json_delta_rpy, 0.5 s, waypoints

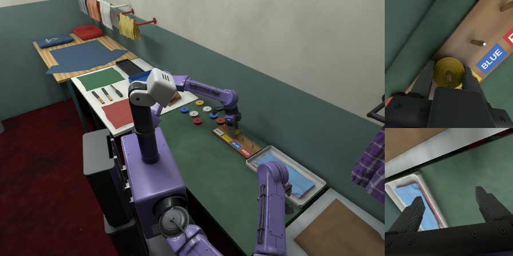R 442 -244 113, 33 9 -94, -94 -9 -34, 93. L 535 237 41, 15 -14 -98, -70 -72 0, 52. Base. Camera -2 -633 887, 25 73 -63, 94 -35 -3

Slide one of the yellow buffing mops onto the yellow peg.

{"right": {"position": {"x": -0.3, "y": -0.4, "z": 0.1}}, "left": {"position": {"x": 0.0, "y": 0.0, "z": -6.0}, "rotation": {"roll": 0.0, "pitch": -0.1, "yaw": 0.0}}, "base": {"forward": -0.3, "left": 0.0, "turn_left": 0.0}}
